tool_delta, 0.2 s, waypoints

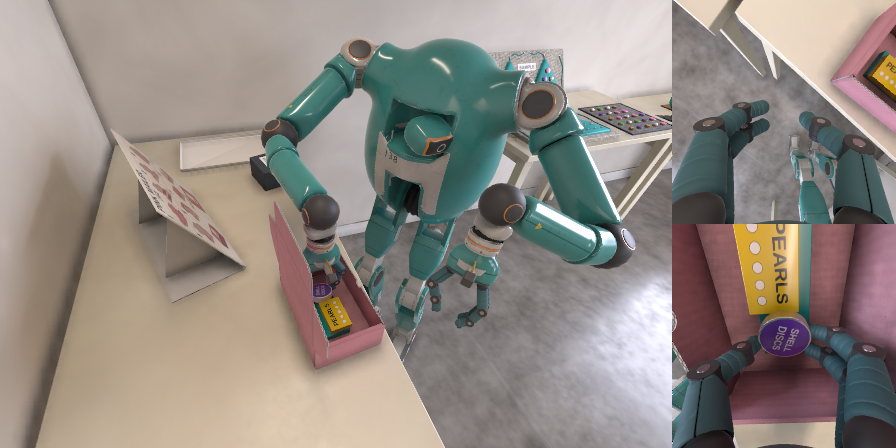R -10 658 516, 1 100 -1, -92 0 -40, 47, tips 0 -32 145, 12 34 146, -12 30 146. L 250 563 394, -19 95 -25, -84 -2 55, 33, tips 0 26 145, 12 -24 146, -12 -24 146. Base. Camera 699, 3 66 75, 100 -4 0

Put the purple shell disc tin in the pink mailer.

R499500503500500500499t500499500i500501500m500501500 L501500500500500500501t500500500i500500500m500499500 B500500500
